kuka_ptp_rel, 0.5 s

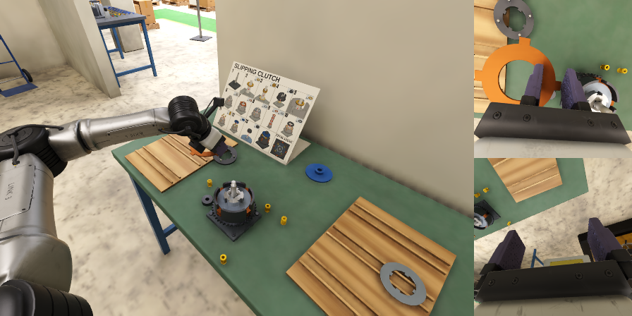R joints 129 7 -104 66 -52 99 -123, 534 1 437, 0 0 -100, 0 -100 0, 94. L joints 105 97 -101 112 -107 66 33, 438 577 178, 52 13 -84, 25 -97 0, 29. Torso joints 304. Base. Camera 203 72 612, 39 65 -65, 86 -52 0

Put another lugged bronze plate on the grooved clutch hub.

L: PTP_REL {A1 -2.23, A2 -6.15, A3 3.76, A4 14.83, A5 -6.30, A6 7.35, A7 20.68}
L: GRIP(17.9)
